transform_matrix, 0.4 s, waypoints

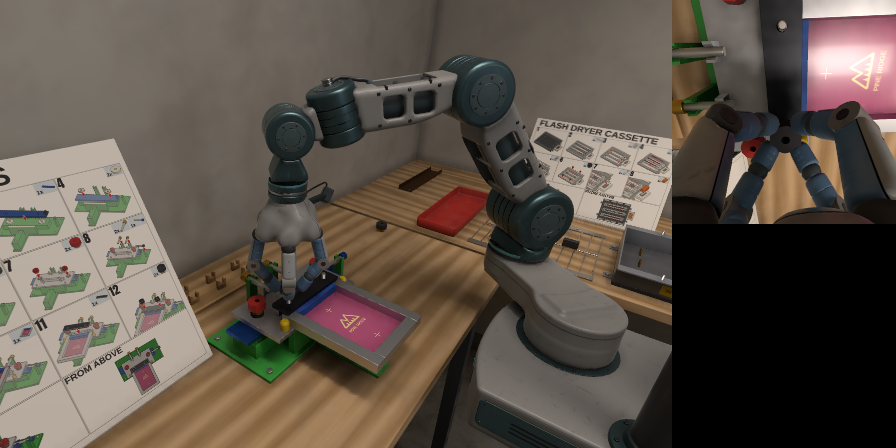R 476 225 137, 0 0 -100, -67 74 0, 24, tips 0 -20 157, 22 0 157, 0 23 157, -21 0 157. Base. Camera 78 683 551, 50 -75 -44, -82 -57 5
matrix: -0.740 -0.673 0.000 0.476 -0.673 0.740 -0.004 0.225 0.003 -0.003 -1.000 0.137; gripper: 0.024; thumb: 0.000 -0.020 0.157; index: 0.022 0.000 0.157; middle: 0.000 0.023 0.157; ring: -0.021 0.000 0.157
base: 0.000 0.000 0.000

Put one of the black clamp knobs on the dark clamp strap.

matrix: -0.740 -0.672 0.000 0.475 -0.672 0.740 -0.004 0.224 0.003 -0.003 -1.000 0.131; gripper: 0.009; thumb: 0.000 -0.010 0.152; index: 0.006 0.000 0.149; middle: 0.000 0.006 0.149; ring: -0.004 0.000 0.148
